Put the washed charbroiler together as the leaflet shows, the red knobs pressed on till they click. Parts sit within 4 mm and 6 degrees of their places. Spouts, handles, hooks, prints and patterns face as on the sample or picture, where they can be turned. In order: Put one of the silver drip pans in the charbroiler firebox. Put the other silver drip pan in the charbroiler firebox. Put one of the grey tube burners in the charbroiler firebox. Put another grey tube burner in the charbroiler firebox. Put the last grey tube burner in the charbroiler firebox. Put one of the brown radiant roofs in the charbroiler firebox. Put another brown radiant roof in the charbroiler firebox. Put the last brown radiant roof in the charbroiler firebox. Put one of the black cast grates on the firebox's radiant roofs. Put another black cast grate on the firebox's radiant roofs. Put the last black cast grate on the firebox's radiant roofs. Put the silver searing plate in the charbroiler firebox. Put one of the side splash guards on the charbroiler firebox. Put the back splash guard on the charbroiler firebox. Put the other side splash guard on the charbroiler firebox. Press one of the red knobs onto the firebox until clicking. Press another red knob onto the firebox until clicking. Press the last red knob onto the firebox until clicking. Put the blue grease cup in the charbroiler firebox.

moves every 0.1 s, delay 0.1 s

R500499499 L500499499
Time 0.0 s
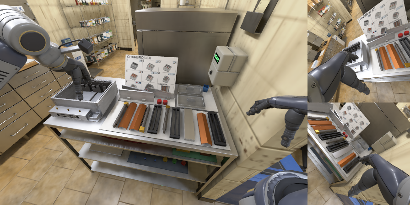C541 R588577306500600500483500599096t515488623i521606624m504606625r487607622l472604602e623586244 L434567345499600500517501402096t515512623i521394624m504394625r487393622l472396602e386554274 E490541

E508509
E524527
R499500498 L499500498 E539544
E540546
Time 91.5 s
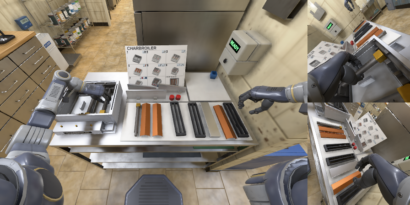C552 R601607320500600500436500577026t515527625i524568626m506567626r490540566l479539560e615605244 L428644359520598508402520497016t515469624i523438625m506438625r490457556l478458551e398601283 E500552

L501504499497501500500
L501504500496501500500
L501504500496500500500
L500502500497500500500
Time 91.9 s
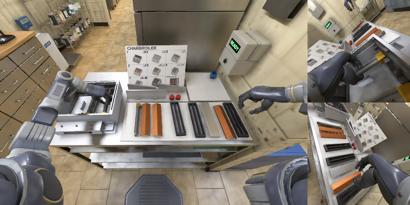C552 R601607321500600500436500577026t515527625i524568626m506567626r490540566l479539560e616605244 L428646360520598503402520497016t514469624i523438625m506439625r490457556l478458551e400600286 E500552

hold
hold
hold
L500499499
hold
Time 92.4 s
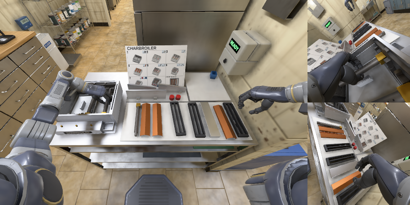C552 R601607321500600500436500577026t515527625i524568626m506567626r490540566l479539560e615605245 L428646360520598501402520497016t514469624i524438625m506438625r490457556l478458551e401599287 E500552

hold
L500499499
Lm499508497
hold
hold
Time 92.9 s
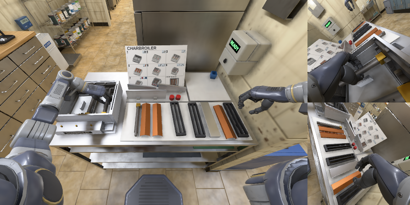C552 R601607321500600500436500577026t515527625i524568626m506567626r490540566l479539560e615605244 L428646360520598501402520497016t514469624i524438625m506438625r490457556l478458551e401599287 E500552

hold
Lt502485496i499507498m500506498
L500501499t501496499i500502499m500502499
L501502499t500501500i500499500m500499500
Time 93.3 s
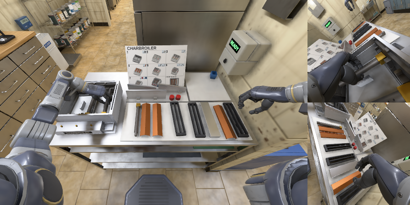C552 R601607321500600500436500577026t515527625i524568626m506567626r490540566l479539560e615605244 L428646360520598501402520497016t514470624i524438625m506438625r490457556l478458551e401599287 E500552

L501502499t500502500i500497500m500497500
Lt500502499i500496500m500496500
Lt500503500i500496500m500496500
Lt500502500
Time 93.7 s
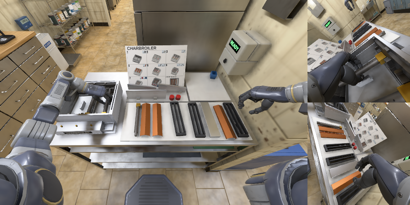C552 R601607321500600500436500577026t515527625i524568626m506567626r490540566l479539560e615605244 L428647360520598501402520497022t514473625i524435625m506435625r490457556l478458551e401599287 E500552

Lr500502504l500501502
Lt501500500r500501503l501503503
Lr500502507l501502505
Lr500500504
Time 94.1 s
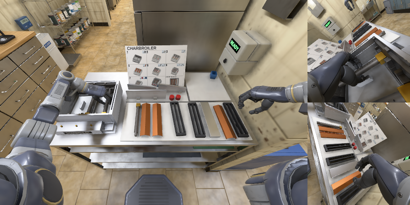C552 R601607321500600500436500577026t515527625i524568626m506567626r490540566l479539560e615605244 L428647360520598501402520497027t514474625i524433625m506433625r490458559l478460553e401599287 E500552

Lr500500504l500500502
Lr500500502l500500502
Lt500499500r500500502
L500495499l500500502
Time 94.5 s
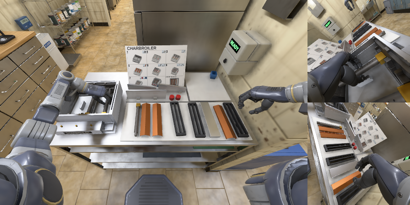C552 R601607321500600500436500577026t515527625i524568626m506567626r490540566l479539560e615605244 L428647360520598501402520497027t515474624i524433625m506433625r490459564l479461558e401599287 E500552

L501488499r500501501
L501475499r500501501
L501463498r500501501
L505458497
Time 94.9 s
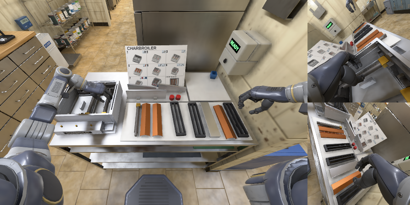C552 R601607321500600500436500577026t515527625i524568626m506567626r490540566l479539560e615605244 L428639360520598501402520497026t515473624i524433625m506433625r490460565l478461559e400598287 E500552

L513460494e494492500
L527472489500501499500e496500496
L540486484e500509494
L550495481499501499500
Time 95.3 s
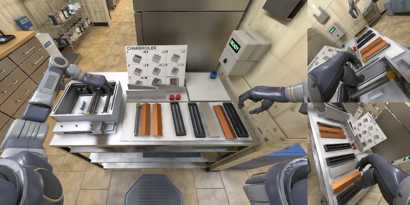C552 R601607321500600500436500577026t515527625i524568626m506567626r490540566l479539560e616605245 L437625357520598501402520498026t515473624i524433625m506433625r490460566l478461559e397596286 E500552

L556501478
L558510477500501500500
L555520479e514521494
L546532482500501499500e514521493
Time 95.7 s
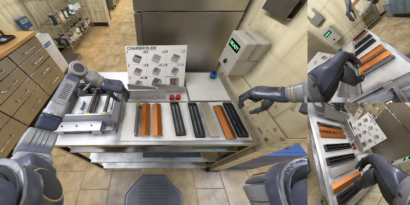C552 R601607321500600500436500577026t515527625i524568626m506567626r490540566l479539560e615605245 L461628348520598500402520499026t515473624i524433625m506433625r490460566l478461559e401605283 E500552

L535540486e515522491
L520540491e513519491
L508533495e509513492
L502521497
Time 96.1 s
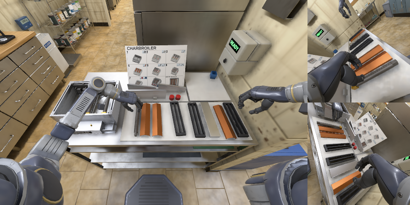C552 R601607321500600500436500577026t515527625i524568626m506567626r490540566l479539560e615605245 L475644343521598500402521499026t515473624i524433625m506433625r490460566l478461559e406614279 E500552

L499510499
L499504499
hold
hold
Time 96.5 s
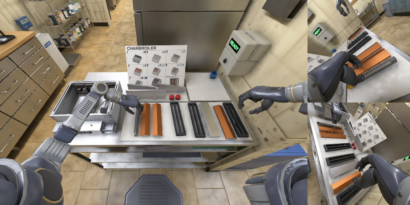C552 R601607321500600500436500577026t515527625i524568626m506567626r490540566l479539560e615605245 L475649343521598500402521499026t515473624i524433625m506433625r490460566l478461559e408616277 E500552

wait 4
L498499499
hold
hold
L499500499
L499503499
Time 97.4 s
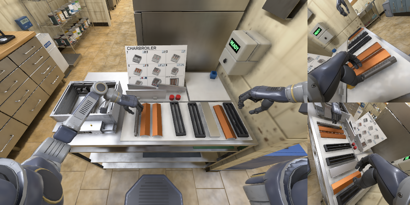C552 R601607321500600500436500577026t515527625i524568626m506567626r490540566l479539560e615605245 L475648343521598500402521499026t515473624i524433625m506433625r490460566l478461559e408616277 E500552

L499507499500501500500
L499511499
L499513499
L499516499500500501500
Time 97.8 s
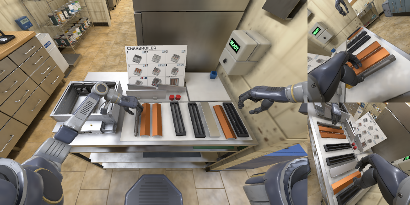C552 R601607321500600500436500577026t515527625i524568626m506567626r490540566l479539560e615605245 L474651343521598500402521500026t515473624i524433625m506433625r490460566l478461559e409617277 E500552

L499517499
L499514499
L499510499
L500505499
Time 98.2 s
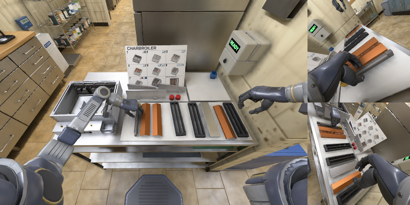C552 R601607321500600500436500577026t515527625i524568626m506567626r490540566l479539560e615605245 L474658343520598500402520500026t515473624i524433625m506433625r490460566l478461559e410618276 E500552

hold
hold
hold
Lt500495500i500505500m500505500
hold
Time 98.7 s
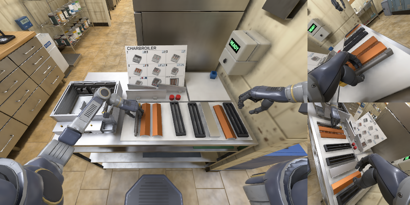C552 R601607321500600500436500577026t515527625i524568626m506567626r490540566l479539560e615605245 L474659343520598500402520500025t515473624i524433625m506433625r490460566l478461559e411619276 E500552

Lt500495500i500501500m500501500
L499501499t500495500
Lt500495499i500503499m500503499
Lt501488496i499508498m500508497r500500498l501500498
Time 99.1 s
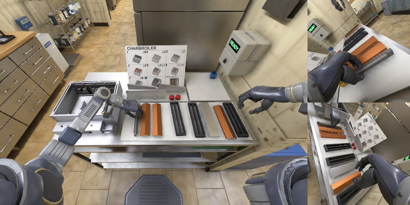C552 R601607321500600500436500577026t515527625i524568626m506567626r490540566l479539560e615605245 L474659343520598500402520500020t515470625i524434626m506434626r490460566l478461559e411619276 E500552

Lt502482494i498512497m500512496r500500497
Lt502481493r500500497l501499497
Lr500500497
Lt502480493r500500497l501500498
Lr500500497l500500498
Lr500500497l500500498
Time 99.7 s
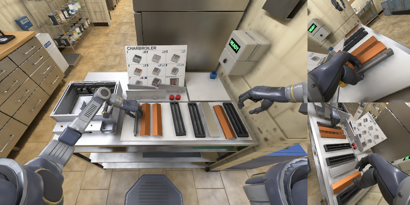C552 R601607321500600500436500577026t515527625i524568626m506567626r490540566l479539560e615605245 L474659343520598500402520500017t515469624i523437625m507437625r490460561l479460555e411619276 E500552

hold
L500499499r500499497l500499498
L499495499
L498485499
L497470500500499500500i499510497r499499499l500499499e491490505
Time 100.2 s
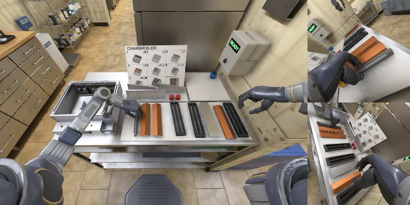C552 R601607321500600500436500577026t515527625i524568626m506567626r490540566l479539560e615605245 L474659343520598500402520500017t515469624i523437625m507437625r490459557l479459552e411619276 E500552

L492455499500495500500e486488503
L483444499500490500500e482488496
L471444500501483500500r500498499e480491488
L460451500501476500500e480495479
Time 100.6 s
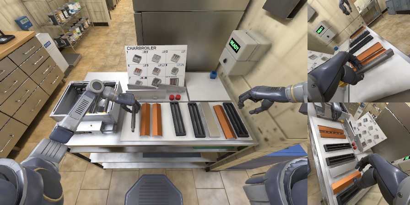C552 R601607321500600500436500577026t515527625i524568626m506567626r490540566l479539560e615605244 L470641343520598501402520492017t515469624i524437625m507437625r490458556l478458551e405614275 E500552

L455465500500471500500e484500472
L454480501500469500500e490505469
L455491501500469500500e496509468
L457496502500469500500e500510471
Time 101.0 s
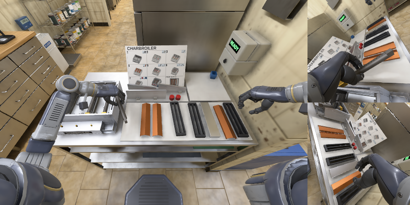C552 R601607321500600500436500577026t515527625i524568626m506567626r490540566l479539560e615605245 L452626344517598510414520454017t515469624i524437625m507437625r490457556l478458551e398615264 E500552

L459499502500469501500e503510474
L460500502500469502500e505510478
L461499502500469501500e506509483
L463499503500469501500e507508488
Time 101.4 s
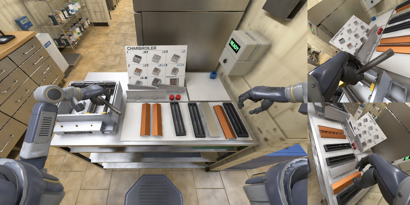C552 R601607321500600500436500577026t515527625i524568626m506567626r490540566l479539560e615605245 L433626346510598517445520419017t515469624i524437625m507437625r490457556l478458551e400619252 E500552

L465499503500469501500e507507493
L467499503500469501500
L468499504500469502500
L469500505499469502500
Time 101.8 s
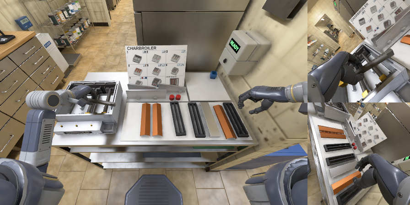C552 R601607321500600500436500577026t515527625i524568626m506567626r490540566l479539560e616605245 L417625348500598520488520403017t515469624i524437625m507437625r490457556l478458551e403623248 E500552

L471499505499469501500
L472499505499469501500
L474499506499468501500e499495520
L475499506499468502500e497492524
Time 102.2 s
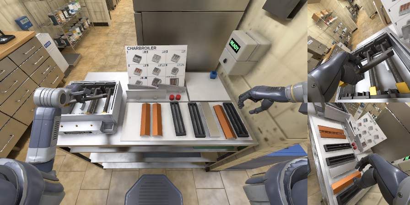C552 R601607321500600500436500577026t515527625i524568626m506567626r490540566l479539560e615605245 L403625350490598517534519408017t515469624i524437625m507437625r490457556l478458551e405623253 E500552

L476499506499469502500e497490527
L478499506499469501500e498489530
L479498507500468501500e499486533
L480498508500468501500e500484535
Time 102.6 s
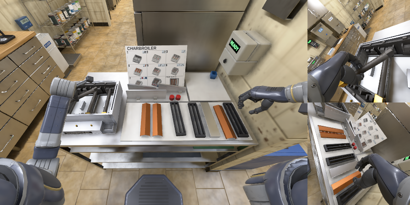C552 R601607321500600500436500577026t515527625i524568626m506567626r490540566l479539560e615605245 L392626353483598509572519433017t515469624i524437625m507437625r490457556l478458551e404620264 E500552

L482498507499469501500e503482536
L483498507499469501500e505480536
L486499507499472501500
L489502505499477500500
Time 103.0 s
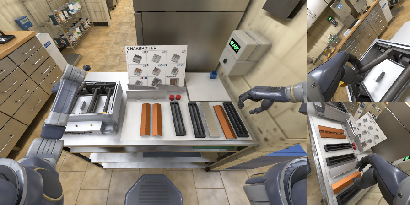C552 R601607321500600500436500577026t515527625i524568626m506567626r490540566l479539560e616605244 L384626356480598499595519475017t515469624i524437625m507437625r490457556l478458551e405612279 E500552

L493505503500483500500
L496508501500490500500
L498507500
L499502499
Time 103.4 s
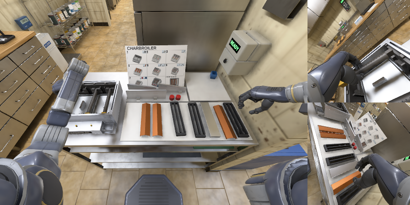C552 R601607320500600500436500577026t515527625i524568626m506567626r490540566l479539560e615605244 L380628358481598493598519501017t515469624i524437625m507437625r490457556l478458551e408607287 E500552

hold
hold
hold
hold
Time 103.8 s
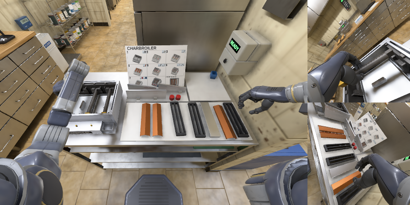C552 R601607320500600500436500577026t515527625i524568626m506567626r490540566l479539560e615605244 L380629358481598492598519501017t515469624i524437625m507437625r490457556l478458551e409608287 E500552

L501499499501499501500
hold
L502498499501499501500
L501498498501499501500
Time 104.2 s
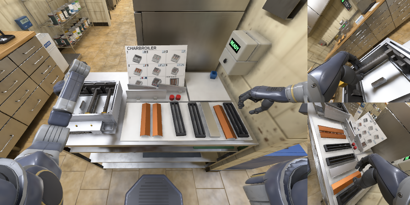C552 R601607321500600500436500577026t515527625i524568626m506567626r490540566l479539560e615605244 L380629359480598493598520502017t515469624i524437625m507437625r490457556l478458551e409608287 E500552

L501502498
L500505499
L500505499
L500503499
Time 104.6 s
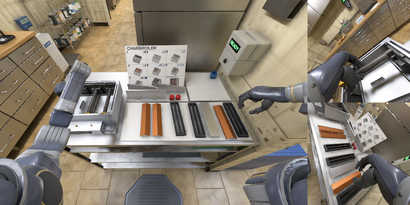C552 R601607321500600500436500577026t515527625i524568626m506567626r490540566l479539560e615605244 L381631359480598494598521503017t515469624i524437625m507437625r490457556l478458551e409609287 E500552

L500502501
L500502502
L500505501
L500510500
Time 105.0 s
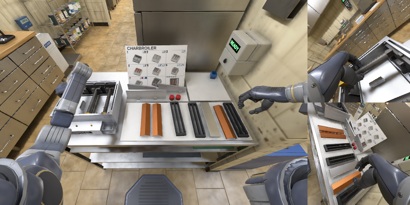C552 R601607321500600500436500577026t515527625i524568626m506567626r490540566l479539560e615605244 L381633359480598494598521503017t515469624i524437625m507437625r490457556l478458551e410609287 E500552

L501512499501499500500
L501512499
L501512500
L501511500
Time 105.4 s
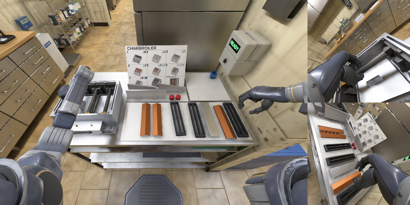C552 R601607321500600500437500577026t515527625i524568626m506567626r490540566l479539560e615605245 L381638359480598494598520504017t515469624i524437625m507438625r490457556l478458551e411611287 E500552

L500507499500500500500
L499503499
L499501499500501500500
L498500499500502500500
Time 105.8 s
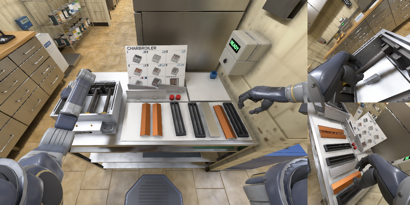C552 R601607321500600500436500577026t515527625i524568626m506567626r490540566l479539560e615605245 L381642359480598494598520504016t515469624i524437625m507438625r490457556l478458551e412612286 E500552

L498500499500502500500
L498500499
L499502499501500500500
L500504499502499500500
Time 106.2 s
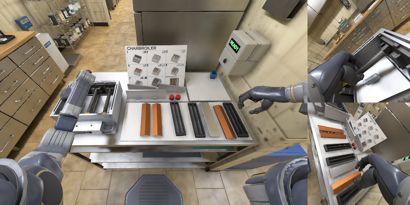C552 R601607321500600500436500577026t515527625i524568626m506567626r490540566l479539560e615605245 L380643359480598494598520502016t515469624i524438625m507438625r490457556l478458551e412612285 E500552

L500506499503499500500
L501507498504500500500
L500506498504500500500
L499503498503500500500e498501496
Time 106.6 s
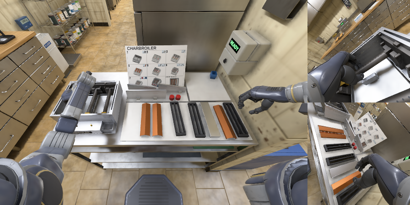C552 R601607321500600500436500577026t515527625i524568626m506567626r490540566l479539560e615605245 L381645359480598498598520504016t515469624i524438625m507438625r490457556l478458551e412614283 E500552

Le498500498
hold
hold
hold
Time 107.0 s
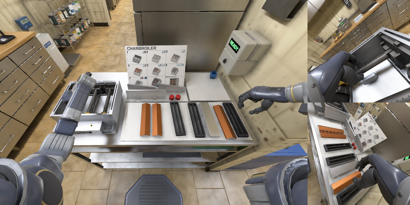C552 R601607321500600500436500577026t515527625i524568626m506567626r490540566l479539560e615605245 L380646359479598501598521504016t515469624i524438625m507438625r490457556l478458551e411615282 E500552

L499499499500500500500
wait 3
Lt504480493i499508497
L500499499
hold
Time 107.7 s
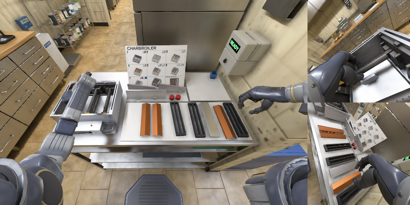C552 R601607321500600500436500577026t515527625i524568626m506567626r490540566l479539560e615605244 L380646359479598501598521504016t515469624i524438625m507438625r490457556l478458551e412615282 E500552

hold
L499500499t502486496i499506499m499506498
L499502498t501496499i500502499m500502499
L499503498t500501500i500499500m500499500
Lt500502500i500497500m500498500
Lt500502499i500496500m500496500
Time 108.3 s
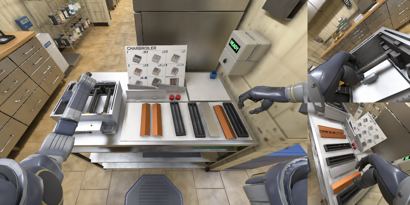C552 R601607321500600500436500577026t515527625i524568626m506567626r490540566l479539560e615605245 L380646359479598501598521504019t515471625i524438625m507438625r490457556l478458551e412615282 E500552

Lt500502500i500497500
L500500499
Lm500499500r500502502l500501501
Lm500499500r500501504l501503503
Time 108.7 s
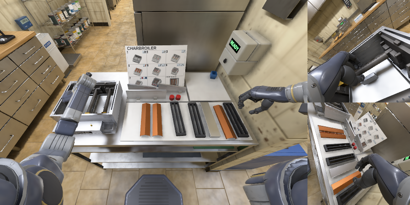C552 R601607321500600500436500577026t515527625i524568626m506567626r490540566l479539560e615605244 L380647359479598501598521504025t515474624i524434625m507434625r490457556l478458551e412615282 E500552

Lr500503504l501502505
Li500499500r500501506l500501503
Lr500500504l500500502
Lr500500504l500500502
